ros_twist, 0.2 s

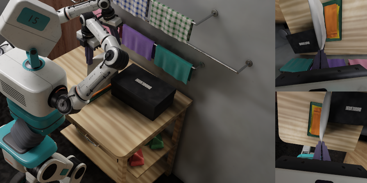R 340 -93 291, 0 0 -100, -8 -100 0, 3. L 553 -106 299, 15 -25 -96, 12 96 -24, 2. Base. Camera -694 -1092 1480, 60 40 -70, 60 -79 7

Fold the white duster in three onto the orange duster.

right_twist: {linear: {x: 0.000, y: 0.000, z: 0.000}, angular: {x: 0.00, y: 0.00, z: 0.00}}
right_gripper: {position: 0.006}
left_twist: {linear: {x: 0.000, y: 0.000, z: 0.000}, angular: {x: 0.00, y: 0.00, z: 0.00}}
left_gripper: {position: 0.000}
cmd_vel: {linear: {x: 0.000, y: 0.000}, angular: {z: 0.00}}
